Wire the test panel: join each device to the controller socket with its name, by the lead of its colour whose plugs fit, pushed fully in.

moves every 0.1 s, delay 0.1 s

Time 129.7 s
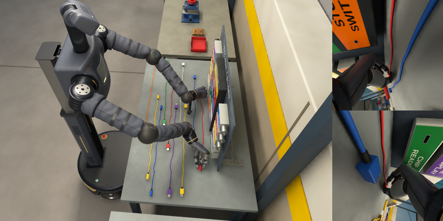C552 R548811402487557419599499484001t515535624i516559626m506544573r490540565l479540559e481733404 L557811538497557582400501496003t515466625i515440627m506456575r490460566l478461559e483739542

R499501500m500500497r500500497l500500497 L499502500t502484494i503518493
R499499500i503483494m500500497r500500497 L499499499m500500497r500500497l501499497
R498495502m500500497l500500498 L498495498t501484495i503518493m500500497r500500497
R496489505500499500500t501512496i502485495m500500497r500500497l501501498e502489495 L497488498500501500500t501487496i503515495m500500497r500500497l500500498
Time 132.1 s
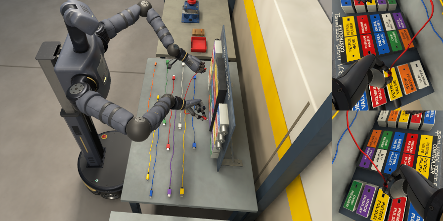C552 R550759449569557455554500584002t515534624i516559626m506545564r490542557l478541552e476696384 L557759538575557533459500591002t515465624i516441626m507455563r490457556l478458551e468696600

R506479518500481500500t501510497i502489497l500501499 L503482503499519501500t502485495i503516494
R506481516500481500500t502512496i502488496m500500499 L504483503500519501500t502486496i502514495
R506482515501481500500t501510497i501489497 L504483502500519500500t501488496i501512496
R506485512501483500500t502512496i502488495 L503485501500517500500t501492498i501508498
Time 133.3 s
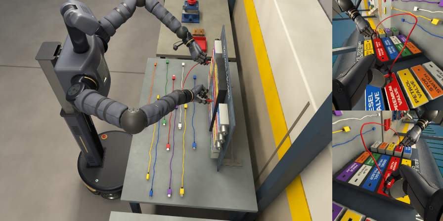C552 R555745463582557493508500600002t515534624i516559626m507545564r490543557l479542552e472683384 L561745539582557494507500600002t515465625i516441626m507455564r490457557l479459552e463680600

L500500500
hold
hold
hold
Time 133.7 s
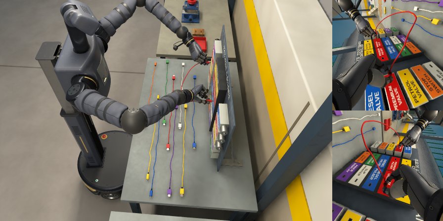C552 R555745463582557493508500600002t515534624i516559626m507545564r490543557l479542552e472683384 L561745539582557494507500600002t515465625i516441626m507455564r490457557l479459552e463680600

hold
hold
R503500499t501509497i501491497l500499500 L503501500t501490497
R507501499501500500500i501490497 L507501500t501489497i502511497r500500499
R507501500t501510497r499500499 L507500499t501489496m500500499l500500499
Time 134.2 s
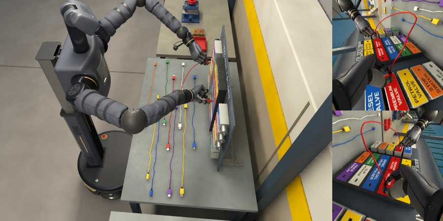C552 R555745463582557493508500600002t515535624i516559626m507545564r490543557l479542552e472683384 L561746539582557494507500600002t515465625i516441626m507455564r490457557l479459552e464680600

R505500501m500500499l500501499 L505499498
R503499499 L503499500
R501499497 L501499503
R502499499t501512496i502487495 L501500501
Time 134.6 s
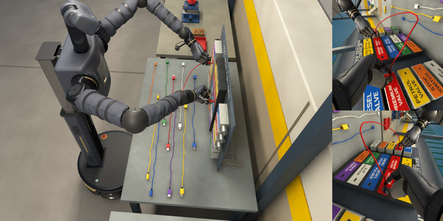C552 R557746463582557494508499600002t515535624i516559626m507545563r490543556l478542551e473683385 L563746538582558494507500600002t515465624i516441627m507455563r490457556l478459551e465680599

R503500501t501509497i502489496 L502501498
R503501499t501510497i502489496 L502501499
R502501497t500513496i502487496 L502501502
R503501498t500515495i502485495 L502500501
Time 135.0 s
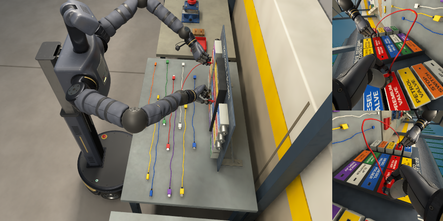C552 R558746463582557494508499600002t516534624i516558626m507545563r489543556l478542551e473683385 L564746538582558494507500600002t515465624i516441627m507455563r490457556l478459551e466681598

R504500501t501517494i503483493 L502501499
R505500500t501519493i503481492 L504501499i501512496l500499500
R506500499t502521492i504479491 L505500500
R507501497t501521492 L506500500t502489497i502513496
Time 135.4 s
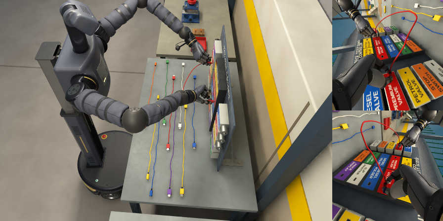C552 R558746463582557494508499600001t516535624i516558625m507545563r489543556l478542551e474683385 L564746539582557494507500600002t515465624i516441626m507455563r490457556l478458551e466681598

R508501497 L506501501t502486496i503515495
L506501501t501484495i503517494
Lt501482494i503519493
Lt501481492i503521491
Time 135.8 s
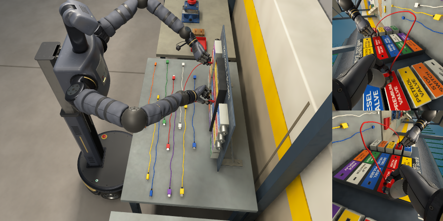C552 R558746463582557494508499600001t516535624i517558626m507545563r489543556l478542551e474683386 L565746539582557494507500600001t516464624i517441626m507455563r490457556l478458551e467681597

Lt501479491i503523490
hold
Lt502479492
hold
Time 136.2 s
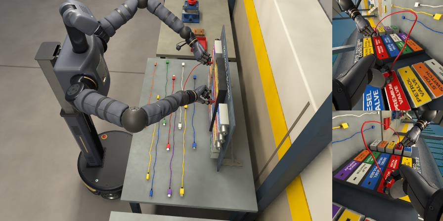C552 R558746463582557494508499600001t516535624i517558626m507545563r489543556l478542551e474683386 L565745539582557494507500600000t516464624i519442626m507455563r490457556l478458551e467681597

hold
R508501497500500500500 L505501501500501500500
R510501496500498500500t502529487i504470485 L507501503500502500500t504470486i502532484
R511501494500495500500t503533484i505467482 L509501504500506500500t505466483i503535480e503508500
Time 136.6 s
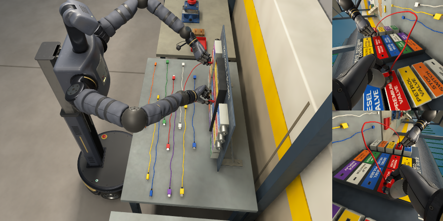C552 R559746463582557494508499600001t516535624i517558626m507545563r489543556l478542551e474683386 L565745539582557494508500600000t516464624i520442626m507455563r490457556l478458551e467681597

R514501493500492501500t503534483i505466481 L511501504500508500500i504536480e505511499
R516501494500497504500i506466481 L514501503500503504500e507503493
R518500497500504505500 L516500501501496506500e507496490
R518502498499508501500 L515501500501492501500e503498496
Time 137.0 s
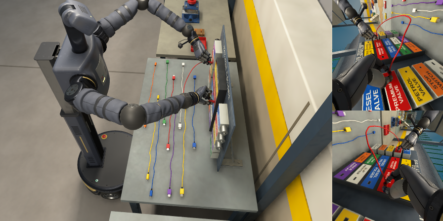C552 R559745462580560501499499600000t517536623i517558626m507545563r489543556l478542551e474679387 L566745539579559487516501599000t516463624i517441626m507455563r490457556l478458551e468683596

R517505498499508495500 L514504500500492494500
R515506496499503491500 L512505502499498491500
R515506494499497491500 L513505504500503491500
R516505494499496497500 L514504504500504498500
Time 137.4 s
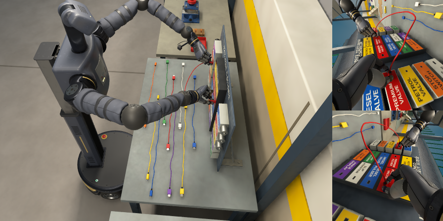C552 R560745463582557496506499600000t518536624i516558625m507545563r489543556l478542551e475684387 L567745539582556492510500600000t518463624i517442626m507455563r490457556l478458551e468686598

R518502494500499504500 L515502504501501504500
L515501504501499504500
hold
R517503495499502500500
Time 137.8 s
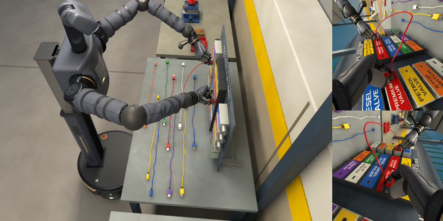C552 R561745462582557500501499600000t519537623i516558625m507545563r489543556l478542551e475682387 L567745539581557488514500599000t518463624i516441626m507455563r490457556l478458551e469686597

hold
hold
R508501497t500525489i505473487 L507500501t501475489i505529486
R501499499t500509497i501490497 L500499500t500491497i501511497
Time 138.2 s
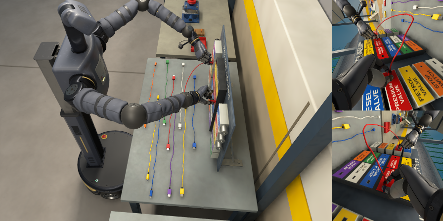C552 R561745462581558499502499600000t519537623i516558626m507545563r489543556l478542551e475681388 L567745539581557488514500599000t518463624i516441626m507455563r490457556l478458551e469686597

R498499500t500499500i500501500 L497498500t500501500i500499500
R496498500t500498500i500502500 L495498500t500502500i500498500
R491496501500501500500t500497500i500503500 L491496499500499500500t500502500i500497500
R486494501500502500500t500496500i500503500 L486495498500497500500t501503500i500497500
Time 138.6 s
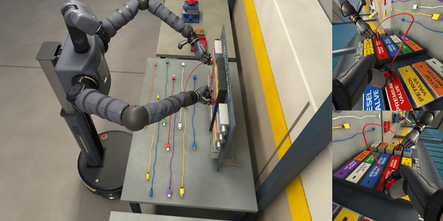C552 R560745462582558498503500600003t519535624i516561626m507545563r489543556l478542551e473681386 L566745539582557490513500599003t518465624i516439627m507455563r490457556l478458551e466684599

R482493498500506500500t499492500i500508499m500499505r500498503l501498502 L483491495500494500500t499511500i499491499m500502503r500501502l501502502
R480494493500509500500t497493501m500499504r500499503l500499503 L481490492500491500500t498509500i499493499m500503505r500502506l500501503
R480500484500513500500t497495501i499504500m500499507r500498507l501498505 L479492487500486500500t497506500i499496499m500500506r500500505l500501504
R480507475500516500500m500500506l500499503e488511482 L476498484500483500500m500500506r500500502l500501503
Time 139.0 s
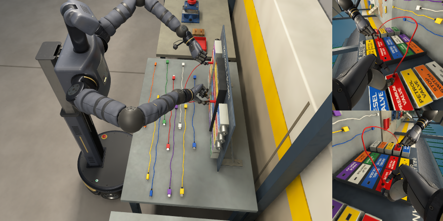C552 R553742461581558491511500599013t518527624i516568625m507544566r490542558l478541553e470680382 L559742537582557496504500600015t517474624i515432626m507457566r490459559l478459553e462679601

R479516468500518500500t499499500m500500506r500500504l501498503e487516479 L473506482500482501500m500500503r500500502l501502504
R479523463500519500500m500500503r500500502l501499503e487520480 L472513482500482500500m500500502e505504498
R479527461500519500500m500500502r500500502e488522482 L472518483500481500500m500500502r500500502l501501503e511519499
R480527461500519500500e486527482 L472522484500481500500r500500502e517529496
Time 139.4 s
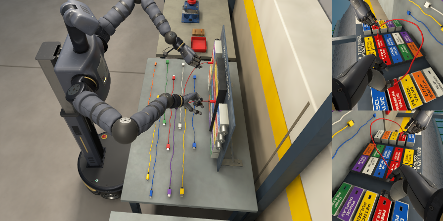C552 R544748447576558471536500593016t515525624i515569626m507544573r490541564l479539557e465687374 L548744530580557517479500598017t515476624i515431625m507457571r490459563l479461558e462676600

R480526461500519500500r500500501l500500501e486529482 L473523485500481500500m499500502r500500502e521526488
R480526461500519500500 L474525484500481500500e526521478
R480526460500519500500 L475527483501481500500m500499502r500501501e530519469
R480527460499518500500 L476528483501481500500m500499501r500501501e531522462
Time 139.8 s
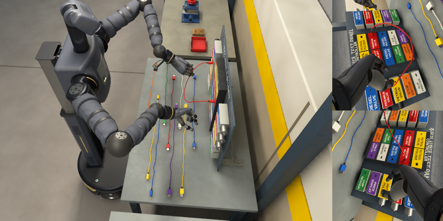C552 R535760430566558451560499580016t515525624i515569626m507544574r490541566l478539559e459698367 L536754525572558538453501588017t515476624i515431625m506457573r490459565l479462559e470686596

R480526460499518500500 L477529484500481500500e529525459
R480526461500519500500e486523492 L477529485500481500500e526528457
R480526461500519500500 L478529485501481499500e523532455
R480527460499519500500 L480529485501481499500e519533454
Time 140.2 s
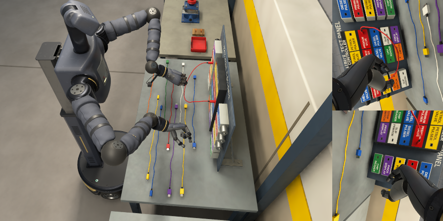C552 R526771412550558435579499561016t515525624i515569626m507544574r490541566l478539559e453706362 L526766518559558556431500572017t515476624i515430625m506457574r490460566l479462559e482697579

R480526460499519500500 L485529486501481500500
R481526460500519501500 L491528486500481500500
R482525461500519501500 L496529487500481500500
R484525463500519500500e497507499 L499529488500481500500
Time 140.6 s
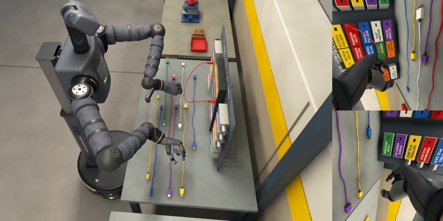C552 R517782394530558424593500536016t515525624i515569626m507544574r490541566l478539559e448712360 L518778512541557571413500550017t515476624i515430625m506457574r490460566l479462559e488712561

R486524465500519500500e501508502 L501529489500481500500
R488523468500518500500e503508503 L502529488500482500500
R490520472499516500500e504507503 L502526490500484500500
R493516476499514500500 L502521492500487500500
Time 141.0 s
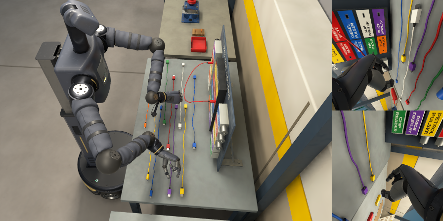C552 R510793378508558419600500510016t515525624i515569626m507544574r490541566l478539559e448715360 L517791507520557580403500524017t515476624i515430625m506457574r490460566l479462559e488726547

R495512483500510500500 L501515494500491500500
R497507490500506500500 L500510497500494500500
R498503495500503500500 L500504499
R499501498 L500501499500499500500e498505500
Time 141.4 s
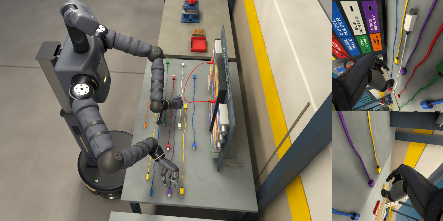C552 R507798370495557418600500494016t515525624i515569626m507544574r490541566l478539559e449718361 L517798505507557582400500509017t515476624i515430625m506457574r490460566l479462559e485733539

R500500500
hold
hold
hold
R500504501 L500505500
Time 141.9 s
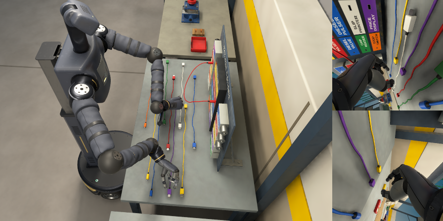C552 R507799370495557418600499493016t515525624i515569626m507544574r490541566l478539559e449718361 L517798505506557582400500508017t515476624i515430625m506457574r490460566l479462559e485734539

R500509501 L500510500e495513501
R500516501500499501500 L501517500499499499500e492520501
R500520501 L501521501e490522500
R499520501 L501520500e489522499
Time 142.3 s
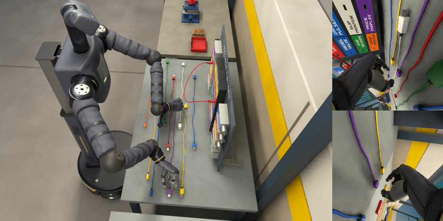C552 R507804370495557418600500494016t515525624i515569626m507544574r490541566l478539559e450720362 L518804505506558582400500507017t515476624i515430625m506457574r490460566l479462559e483739539

R499517501500499500500 L500517500500500500500e489520500
R499512500 L500512500e492515500
R500508501 L499508501e494510500
R500504501 L500504501e497505501
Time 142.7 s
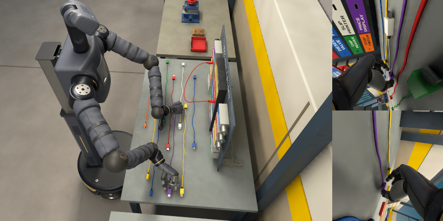C552 R507810370495557418600500495016t515525624i515569626m507544574r490541566l478539559e452723364 L518810504505558582400500506017t515476624i515430625m506457574r490460566l479462559e479747539

R500501500
hold
hold
Rt499504500i500495500 Lt499497500i500504500
Rt499505500i500494500 Lt499496500i500505500
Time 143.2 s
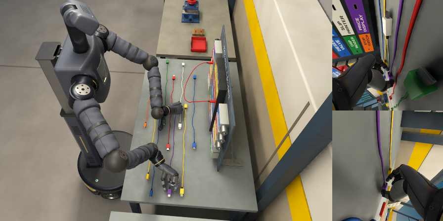C552 R507811370496557418600500495016t515525624i515569626m507544574r490541566l478539559e453724365 L518811505506558582400501507017t515476624i515431625m506457574r490460566l479462559e478748539

Rt500505500i501493500 Lt500496500
Rt501504500i501493500 Lt501496500i501506500
Rt500504500i500494500 Lt500497500i501506500
Rt500502499i500496498 Lt500497500i501507499
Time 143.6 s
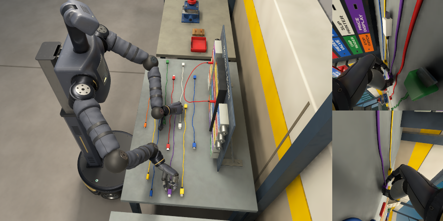C552 R507811370496557418600500495008t515530625i516562626m507544574r490541566l478539559e453724365 L518811505506558582400501507011t515471624i515434626m506457574r490460566l479462559e478748539

Rt501508497i502491496m500500498r500500499l501501499 Lt500497500i501508499
Rt501515495i502486494m500500497r500500497l501501497 Lt500497500
Rt501517495i502486495m500500497 Lt500497499
Rm500500497r500500497l501500497 L499501500t501490497i502512496m500500498r500500498l500499499
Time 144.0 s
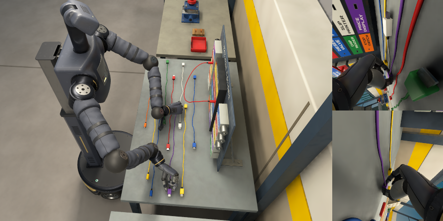C552 R507811370496557418600500495006t515530624i516560625m507544572r490541565l479539558e453724365 L518811505506558582400501506007t515469624i515438626m506456574r490460566l479462559e478748539

Rt502515495m500500497r500500497 Lt501484495i503518494m500500497r500500497l501500497
Rm500500497l500500498 Lt501484495i503519493m500500497r500500497l501500497
Rm500500497r500500497l500500498 L499500500m500500497r500500497l501500497
R500497501 L499498499i503518494m500500497r500500497
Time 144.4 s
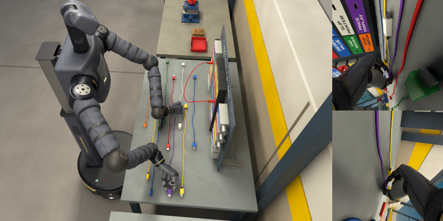C552 R507811370496557418600500495005t515531624i516560625m507544569r490540561l479539555e453724365 L518811505506558582400501506005t515467624i515439626m506456572r490460563l479461557e478748539

R500493503m500500497r500501497l500501498 L499494498m500500497r500500497l500500498
R501487505500499500500 L501489496500501500500m500500497r500500497l500500498
R503484508500497500500m500500497r500501498 L503485494500503500500
R506483512500493500500m500501498r500501498l500501499 L505486491500507500500m500500497r500499497l500499498
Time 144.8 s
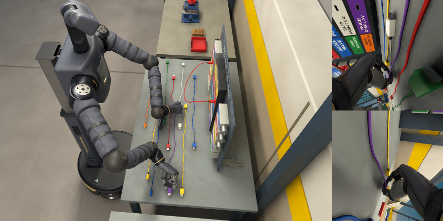C552 R507808372496557418600500495005t515531624i516560625m507544565r490541558l478540552e452723364 L518808504506558582400500507005t515468624i515439626m506456568r490460560l479461554e478747539

R509483517500490500500 L508488490500511500500
R512485521500486500500 L512493488500515500500m500500497
R515488524500483500500 L515497487500518500500r499499499l500499499
R517489527500481500500 L516499486500519500500
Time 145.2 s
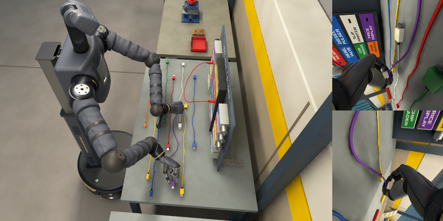C552 R511801378508557418600500510006t515531624i516560625m507545563r490542556l478541551e451719363 L522803499518558580402500522005t515468624i515439626m506456565r490459557l479460552e481743540

R518489528500480500500 L516499484500520500500m500499499r500499499l500499499e506488505
R519488529500480500500e499497499 L516499482500520500500e506487504
R519488531500481500500e500497499 L516499482500520500500e505489504
R520487532501481500500e503495501 L516499481500520500500r499499500l500499500e505490505
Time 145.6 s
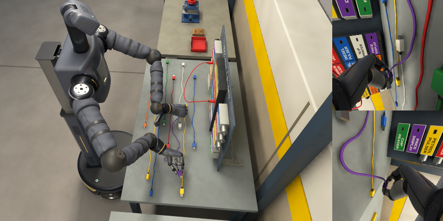C552 R520796390530557424593501538006t515531624i516560625m507545563r490542556l478541551e451717362 L530803492540557572413500549006t515468624i515439626m506455563r490458556l478459551e483738542

R522487532501480499500e505492502 L516499481499520500500e505490505
R522487531500480500500 L516499482499520500500e504490506
R521487531500480500500 L516499483500520500500e504490506
R521487530500481500500 L516499483500520500500e502494508
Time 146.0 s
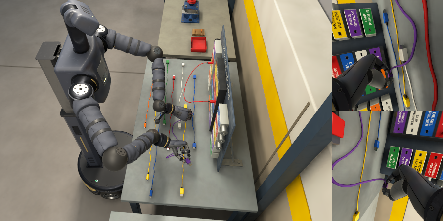C552 R529791405551557436578500562006t515531624i516560625m507545563r490542556l478541551e453715363 L538803484559557557431500572006t515468624i515439626m506455563r490457556l478458551e485734544

R520488529500481500500 L516499484499520500500e500501512
R520488528501480500500 L516499486499520500500e500500512
R520489527501480500500 L515500487499520500500
R519489525500481500500 L516499486500520500500
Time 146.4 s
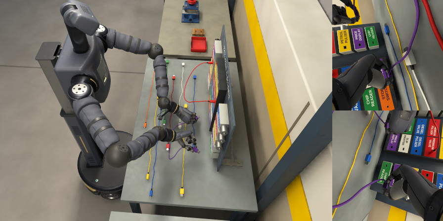C552 R539786418567557453557501582006t515531624i516560625m507545563r490542556l478541551e457711365 L545803476573557537455500589006t515468624i515439626m506455563r489457556l478458551e485733548

R517490523500481500500 L515499486500519500500
R516491520501480500500 L513495486500520500500
R515491518501480499500 L510490487499520500500
R512492516500483500500 L507486488499518500500
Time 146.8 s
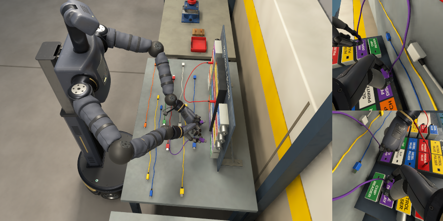C552 R547781429578557474531500595006t515531624i516560625m507545563r490542556l478541551e459709367 L552802469581557515482500598006t515468624i515439626m506455563r489457556l478458551e486730549

R509494513500486500500 L503486490500515500500
R507495509500489500500 L501488493500510500500
R503498504500493500500 L500491496500506500500
R502498502 L499494497500504500500
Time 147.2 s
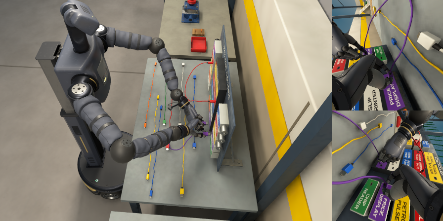C552 R551779435581557491510501599006t515531624i516560625m507545563r490542556l478541551e461709368 L554796464582557497504500600006t515468624i515439626m506455563r489457556l478458551e487726551

R500499501501499500500
R500500501
R500500500
hold
